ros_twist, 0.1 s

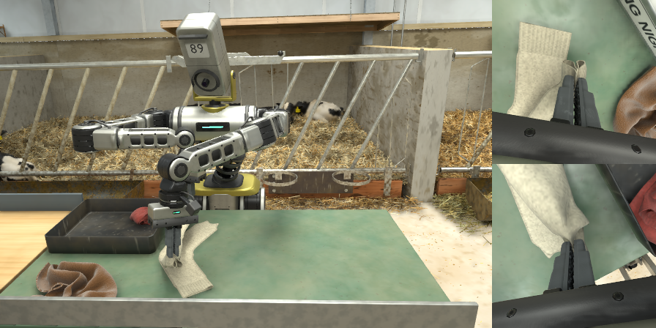R 273 -58 922, 0 0 -100, -37 -93 0, 3. L 591 -26 925, 14 -7 -99, 56 -82 13, 4. Base. Camera 1371 238 1406, -95 -9 -31, -9 100 -3

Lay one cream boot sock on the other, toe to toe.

right_twist: {linear: {x: -0.024, y: 0.095, z: -0.131}, angular: {x: 0.00, y: 0.00, z: 0.00}}
right_gripper: {position: 0.002}
left_twist: {linear: {x: 0.003, y: 0.097, z: -0.137}, angular: {x: 0.10, y: 0.10, z: -0.01}}
left_gripper: {position: 0.003}
cmd_vel: {linear: {x: 0.000, y: 0.000}, angular: {z: 0.00}}
